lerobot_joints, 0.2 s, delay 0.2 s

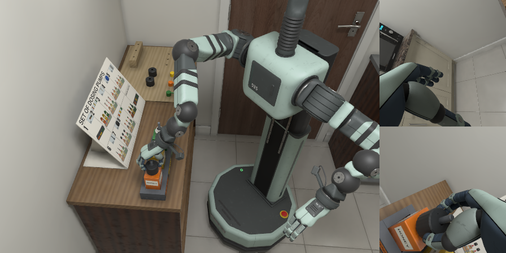R joints 110 -3 58 74 70 9 10, 592 -39 158, 0 0 -100, 91 -41 0, 41, tips 13 12 104, 20 66 106, 6 66 105, -8 34 51. L joints 128 113 77 133 80 8 -73, 341 420 192, 1 1 -100, -100 5 -1, 81, tips 13 10 103, 18 -89 104, 3 -89 105, -11 -90 102. Torso joints 777. Base. Camera 849 584 1067, -38 -57 -73, -83 56 0
{"right_j1.pos": 109.7, "right_j2.pos": -2.6, "right_j3.pos": 58.2, "right_j4.pos": 73.9, "right_j5.pos": 70.4, "right_j6.pos": 9.0, "right_j7.pos": 10.2, "right_grip.pos": 51, "right_thumb_x.pos": 12.8, "right_thumb_y.pos": 12.1, "right_thumb_z.pos": 104.3, "right_index_x.pos": 20.1, "right_index_y.pos": 65.6, "right_index_z.pos": 105.5, "right_middle_x.pos": 5.6, "right_middle_y.pos": 65.8, "right_middle_z.pos": 105.2, "right_ring_x.pos": -8.1, "right_ring_y.pos": 34.3, "right_ring_z.pos": 51.2, "left_j1.pos": 127.9, "left_j2.pos": 112.5, "left_j3.pos": 76.5, "left_j4.pos": 132.8, "left_j5.pos": 79.9, "left_j6.pos": 7.7, "left_j7.pos": -73.2, "left_grip.pos": 100, "left_thumb_x.pos": 12.6, "left_thumb_y.pos": 10.3, "left_thumb_z.pos": 103.3, "left_index_x.pos": 17.7, "left_index_y.pos": -89.0, "left_index_z.pos": 104.3, "left_middle_x.pos": 3.3, "left_middle_y.pos": -89.5, "left_middle_z.pos": 105.3, "left_ring_x.pos": -10.6, "left_ring_y.pos": -90.1, "left_ring_z.pos": 102.1, "t1.pos": 776.7, "forward.pos": 0.0, "left.pos": 0.0, "turn_left.pos": 0.0}

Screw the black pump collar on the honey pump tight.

{"right_j1.pos": 112.2, "right_j2.pos": -5.5, "right_j3.pos": 52.8, "right_j4.pos": 74.1, "right_j5.pos": 67.6, "right_j6.pos": 4.3, "right_j7.pos": 14.9, "right_grip.pos": 53, "right_thumb_x.pos": 12.8, "right_thumb_y.pos": 11.1, "right_thumb_z.pos": 104.5, "right_index_x.pos": 19.6, "right_index_y.pos": 66.2, "right_index_z.pos": 105.5, "right_middle_x.pos": 5.7, "right_middle_y.pos": 67.0, "right_middle_z.pos": 105.3, "right_ring_x.pos": -8.1, "right_ring_y.pos": 34.4, "right_ring_z.pos": 50.9, "left_j1.pos": 127.9, "left_j2.pos": 112.5, "left_j3.pos": 76.6, "left_j4.pos": 133.1, "left_j5.pos": 80.0, "left_j6.pos": 7.8, "left_j7.pos": -72.9, "left_grip.pos": 100, "left_thumb_x.pos": 12.6, "left_thumb_y.pos": 10.3, "left_thumb_z.pos": 103.3, "left_index_x.pos": 17.8, "left_index_y.pos": -89.0, "left_index_z.pos": 104.3, "left_middle_x.pos": 3.3, "left_middle_y.pos": -89.5, "left_middle_z.pos": 105.3, "left_ring_x.pos": -10.6, "left_ring_y.pos": -90.1, "left_ring_z.pos": 102.1, "t1.pos": 776.9, "forward.pos": 0.0, "left.pos": 0.1, "turn_left.pos": 0.0}
